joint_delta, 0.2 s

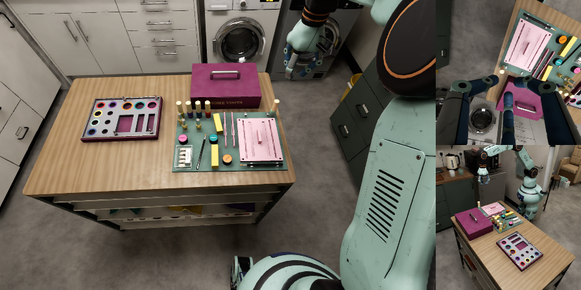R joints -5 30 71 0 74 -84, 575 54 286, 0 0 -100, 0 100 0, 28, tips 0 -28 145, 17 10 145, -17 10 145. Torso joints 313. Base. Head 7 59. Camera 37 218 701, 52 6 -85, 12 -99 0

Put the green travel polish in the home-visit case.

R502543470500483499485t500511497i491495496m509495496 B500500500
